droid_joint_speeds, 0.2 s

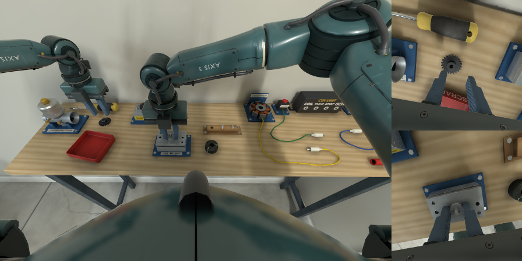R joints 103 0 -107 87 -76 73 -95, 404 78 961, 0 0 -100, -1 -100 0, 23. L joints 108 52 -121 85 -77 75 -152, 510 341 961, -1 -1 -100, -1 -100 1, 34. Torso joints 413. Base. Head 0 50. Camera 106 0 1337, 64 0 -77, 0 -100 0

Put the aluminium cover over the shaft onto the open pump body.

[-0.04, -0.01, -0.03, 0.00, -0.04, -0.03, 0.01, 1.00, 0.00, 0.00, 0.00, 0.01, 0.00, 0.00, 0.00, 0.69, 0.000, 0.000, 0.000, 0.00, 0.00, 0.00]
